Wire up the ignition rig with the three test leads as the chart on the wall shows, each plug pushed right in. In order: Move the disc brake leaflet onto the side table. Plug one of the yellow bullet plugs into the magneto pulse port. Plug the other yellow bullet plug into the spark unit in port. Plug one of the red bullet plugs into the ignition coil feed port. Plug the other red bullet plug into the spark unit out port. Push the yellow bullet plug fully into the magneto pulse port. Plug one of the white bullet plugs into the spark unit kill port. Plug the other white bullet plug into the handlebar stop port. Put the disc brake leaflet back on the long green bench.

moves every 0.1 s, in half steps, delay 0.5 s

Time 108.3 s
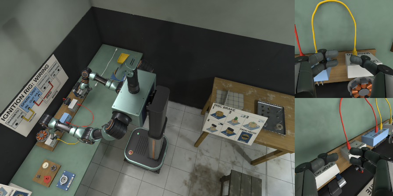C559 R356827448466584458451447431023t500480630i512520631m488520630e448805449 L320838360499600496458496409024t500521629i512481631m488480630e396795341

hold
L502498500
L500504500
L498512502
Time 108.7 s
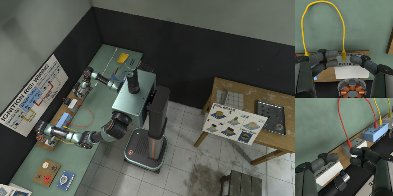C559 R357827449465584459448446433023t500480630i512520631m488520630e448806450 L319838356500600500458500409024t500521629i512481631m488480630e395795338

L496524504
L493534505
L493536505
L496528504
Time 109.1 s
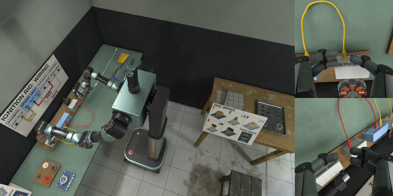C559 R357826449465584459449446433023t500480630i512520631m488520630e448806450 L319838356500600500458500409024t500521629i512481631m488480630e395794338

L500518500
L502510500
L502506500
hold
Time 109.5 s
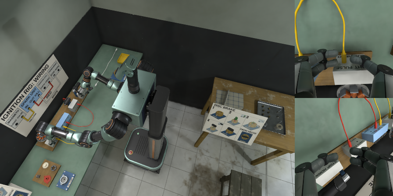C559 R357827449465584459449446433023t500480630i512520631m488520630e448806450 L317845356500600500458500409024t500521629i512481631m488480630e395794339

hold
hold
hold
hold
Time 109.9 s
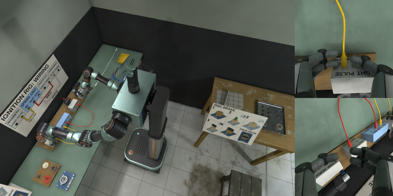C559 R357826449465584459449446433023t500480630i512520631m488520630e448806450 L317848357500600500458500409024t500521629i512481631m488480630e395794340

L504496500
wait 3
Lt500495500i500505500m500505500
hold
Lt500495500i500505500
Lt500497500i500505500m500505500
Lt500497500i500505500m500505500
Li500505500
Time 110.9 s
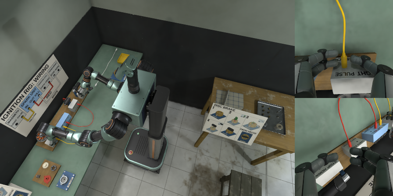C559 R357827449465584459449446433023t500480630i512520631m488520630e448806450 L317848357500600500458500409022t500520629i512481631m488481630e395794340

Lt500497500i500505500m500505500
Lt500502500i500505500m500499500
Lt500498499i500502499m500502499
Lt500493496i500506496m500506497
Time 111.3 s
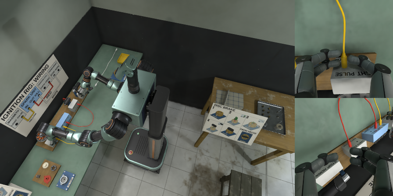C559 R357827449465584459449446433023t500480630i512520631m488520630e448806450 L317848357500600500458500409011t500515629i512488631m488487630e395794340

Lt500488493i500508494m500510495
Lt500488493i500509494m500510495
Li500509495
hold
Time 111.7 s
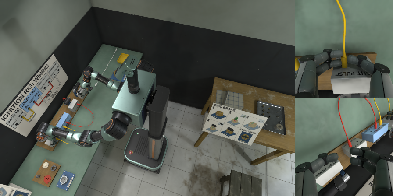C559 R357826449465584459449446433023t500480630i512520631m488520630e448806450 L317848357500600500458500409009t500515630i512491631m488488631e395794340

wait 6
L502496502
L498496504
L491494505
R502498502 L487494507
L483494506
L481494508
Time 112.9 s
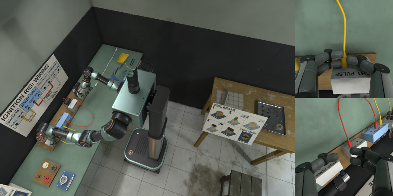C559 R357826449465584459449446433023t500480630i512520631m488520630e448806450 L317848357500600500458500409005t500513629i512492630m488490630e395794340

L481494508502500502500
hold
L487496505
L496496504
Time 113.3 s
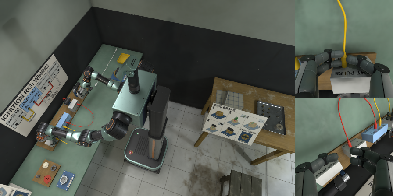C559 R358826449465584459449446433023t500480630i512520631m488520630e448806450 L316848357501600499458500409005t500513629i512492630m488490630e393792341

L502498502
L506498501
L508498499
hold
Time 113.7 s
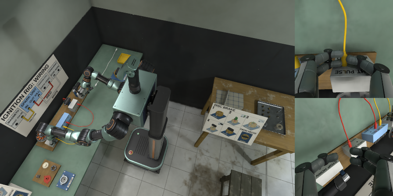C559 R358826449465584459449446433023t500480630i512520631m488520630e448806450 L316848357501600500459500409005t500513629i512491630m488490630e393791341

hold
Lt500489494
Lt500493496i500504497m500505497
Lt500502499i500496499m500497499
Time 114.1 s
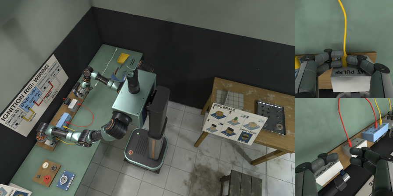C559 R357827449465584459448446433023t500480630i512520631m488520630e448806450 L316848357500600500458500409005t500513629i512492630m488490630e394793340

Lt500507500i500490500m500491500
Lt500508501i500489501m500490500
Lt500507501
Lt500503501i500496501m500496501
Lm500499500
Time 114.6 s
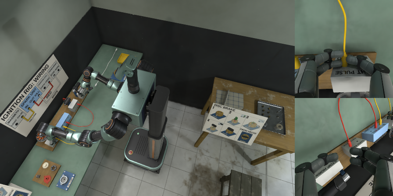C559 R357826449465584459449446433023t500480630i512520631m488520630e448806450 L316848357500600500458500409006t500513629i512491630m488489630e394794340

hold
L502498500
hold
hold
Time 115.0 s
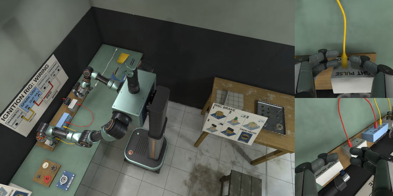C559 R357826449465584459449446433023t500480630i512520631m488520630e448806450 L317848357500600500458500409024t500521630i512481631m488480631e395794340

hold
L504494500
L506488499
L508476499
R504498502500502500500 L510460499500498500500
R507496511502508498500 L514450505500490500500
R510494523502514496500 L517446516502480500500
R515492548503528492500 L522450536506460503500
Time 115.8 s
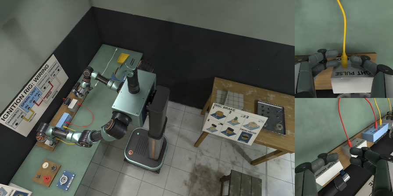C559 R357826449465584459449446433023t500480630i512520631m488520630e448806450 L317848357500600500458500409024t500521630i512480631m488480630e395794339

R519490570503542486500 L527460555508440503500
R522488585506552482500 L529466567508428503500
R523484593508556483500 L531466573510422505500
R525484595508556483500 L531468573510420505500
